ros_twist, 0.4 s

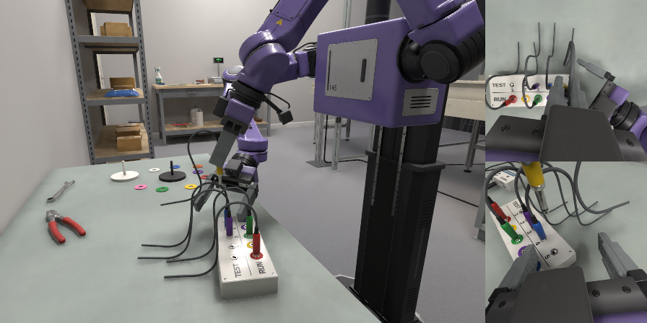R 537 125 55, 64 64 -43, 73 -68 6, 94. L 542 146 177, 40 -15 -90, -36 -93 0, 12. Camera 700 717 344, -33 -90 -28, -94 35 -1

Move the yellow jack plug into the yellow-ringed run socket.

right_twist: {linear: {x: 0.000, y: 0.000, z: 0.000}, angular: {x: 0.00, y: 0.00, z: 0.00}}
right_gripper: {position: 0.094}
left_twist: {linear: {x: 0.062, y: 0.134, z: 0.044}, angular: {x: 0.00, y: 0.00, z: 0.00}}
left_gripper: {position: 0.000}
